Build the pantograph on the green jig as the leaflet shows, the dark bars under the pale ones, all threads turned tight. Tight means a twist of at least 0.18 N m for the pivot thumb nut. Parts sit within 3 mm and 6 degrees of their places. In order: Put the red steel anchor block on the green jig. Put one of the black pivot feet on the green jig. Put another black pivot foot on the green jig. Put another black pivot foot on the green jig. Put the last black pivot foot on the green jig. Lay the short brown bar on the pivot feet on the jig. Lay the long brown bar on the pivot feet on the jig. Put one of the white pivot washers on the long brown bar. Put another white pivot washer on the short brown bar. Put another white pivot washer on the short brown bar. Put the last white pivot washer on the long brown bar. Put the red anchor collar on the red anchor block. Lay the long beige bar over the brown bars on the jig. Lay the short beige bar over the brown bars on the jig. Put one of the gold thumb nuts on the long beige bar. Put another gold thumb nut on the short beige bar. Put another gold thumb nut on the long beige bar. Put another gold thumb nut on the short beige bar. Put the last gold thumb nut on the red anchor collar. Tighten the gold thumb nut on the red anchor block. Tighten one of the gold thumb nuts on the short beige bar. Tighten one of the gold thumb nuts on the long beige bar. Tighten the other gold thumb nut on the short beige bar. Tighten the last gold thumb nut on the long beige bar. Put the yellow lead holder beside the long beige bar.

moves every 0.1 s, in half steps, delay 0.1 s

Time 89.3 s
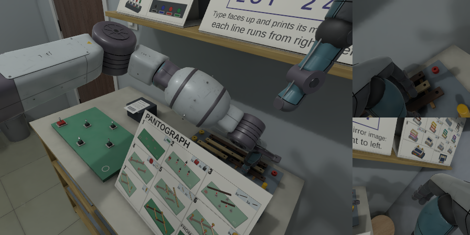C535 R549521296500600500600500507119t521486652i530630654m506630655e565495192 L579640375500600500433500426030t521467654i533417655m509417655e459542392

L500516500
L500508500
L498502499
L497500495
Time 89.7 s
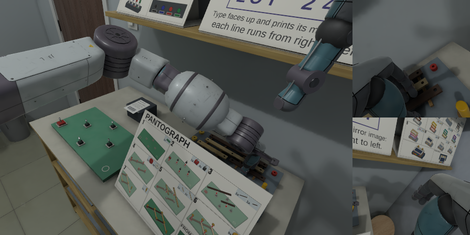C535 R549521296500600500600500507119t521486652i530630654m506630655e565495192 L579643375500600500433500426030t521468654i533417655m509417655e459544392

L494500493
L494500491
L492500494e500492500
L495500495
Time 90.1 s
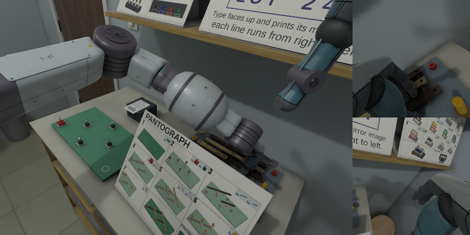C535 R549521296500600500600500507119t521486652i530630654m506630655e565495192 L578643373500600500433500426030t521468654i533417655m509416655e459544392

L497500497
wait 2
L500500500
hold
L503502503
